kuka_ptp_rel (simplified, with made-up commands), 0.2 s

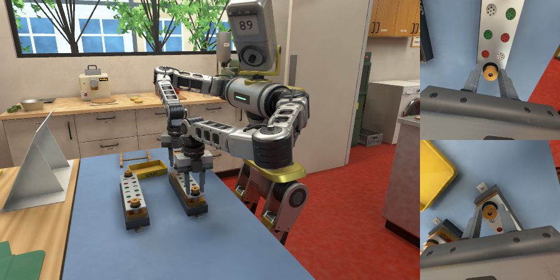R joints 104 28 -114 118 -87 70 -158, 348 -77 85, 0 0 -100, -91 41 0, 34. L joints 80 46 -89 122 -99 89 159, 359 146 83, 0 0 -100, -99 12 0, 35. Torso joints 434. Base. Camera 629 908 513, -37 -87 -31, -92 40 -1

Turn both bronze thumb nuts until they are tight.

R: PTP_REL {A1 0.09, A2 -0.18, A3 -0.37, A4 -0.13, A5 0.05, A6 -0.32, A7 14.04}
R: GRIP(2.4)
L: PTP_REL {A1 -0.09, A2 0.00, A3 -0.06, A4 -0.06, A5 -0.10, A6 -0.08, A7 -0.01}
L: GRIP(2.1)
